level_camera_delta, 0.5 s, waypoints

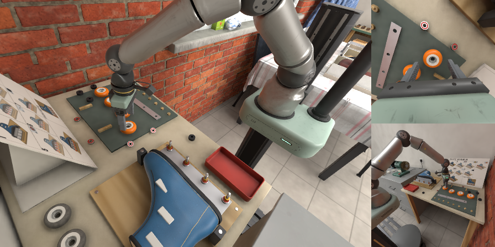R -146 463 479, 0 100 0, -9 0 -100, 74. Base. Camera 526, 10 69 72, 99 -14 0

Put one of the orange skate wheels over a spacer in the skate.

R500538501 B500500500
